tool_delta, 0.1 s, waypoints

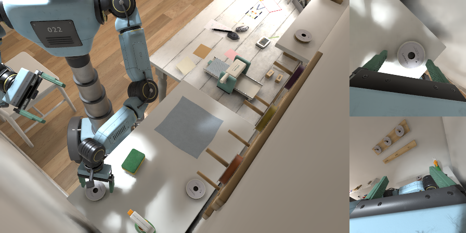R -339 657 409, 91 7 -41, -41 32 -86, 110. L -256 1024 251, -6 93 -36, -98 1 18, 104. Camera 1965, 4 87 49, 100 -5 0

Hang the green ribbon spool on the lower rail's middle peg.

R500500500 L506508501500500500500
